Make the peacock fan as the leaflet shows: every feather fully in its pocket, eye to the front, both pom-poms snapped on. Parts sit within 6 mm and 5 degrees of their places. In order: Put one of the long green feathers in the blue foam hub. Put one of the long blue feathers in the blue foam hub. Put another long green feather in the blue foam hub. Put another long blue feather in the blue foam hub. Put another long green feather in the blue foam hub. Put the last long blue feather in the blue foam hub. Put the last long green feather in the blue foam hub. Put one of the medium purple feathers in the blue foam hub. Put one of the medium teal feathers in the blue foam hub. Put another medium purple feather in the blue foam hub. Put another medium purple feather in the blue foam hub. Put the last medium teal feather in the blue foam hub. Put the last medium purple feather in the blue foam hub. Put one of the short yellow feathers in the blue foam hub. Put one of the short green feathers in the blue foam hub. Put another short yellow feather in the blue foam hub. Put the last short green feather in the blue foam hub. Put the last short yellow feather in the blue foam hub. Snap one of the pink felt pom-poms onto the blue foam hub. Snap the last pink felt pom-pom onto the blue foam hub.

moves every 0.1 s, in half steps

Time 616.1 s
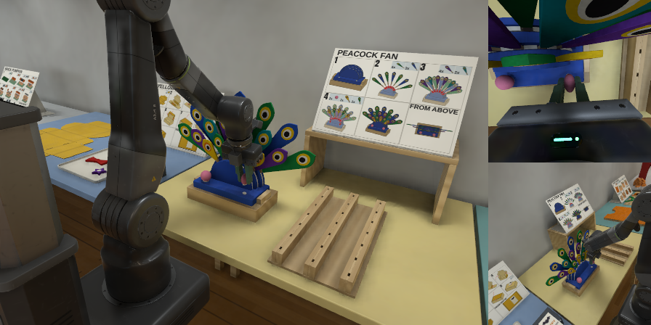C523 R502610469513597521585500448020e449487411

hold
hold
hold
hold
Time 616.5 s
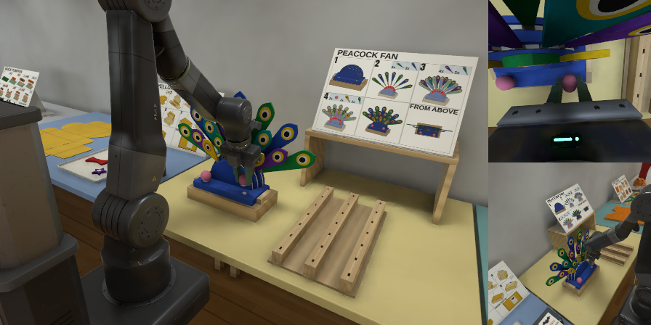C523 R502610470513597521585500448027e450487412

hold
R502500499
hold
hold
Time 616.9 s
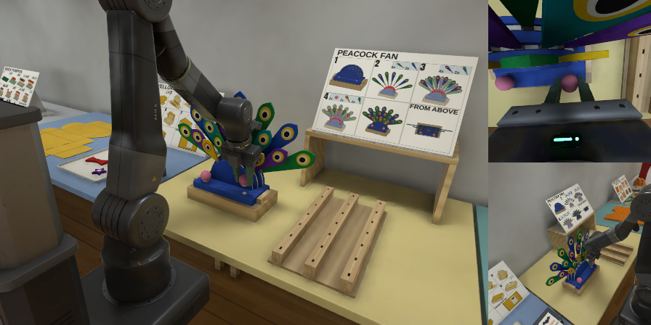C523 R502610470513597521585500448032e450487412

hold
R500512500
R500524500
R498528501
